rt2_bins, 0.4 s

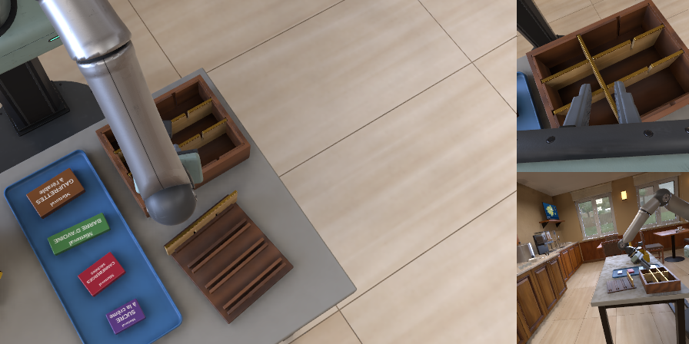R 464 170 104, -62 23 -75, 35 94 0, 27. Camera 901 31 1148, -28 23 -93, 54 84 5

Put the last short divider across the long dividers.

0 157 123 128 127 128 68 191
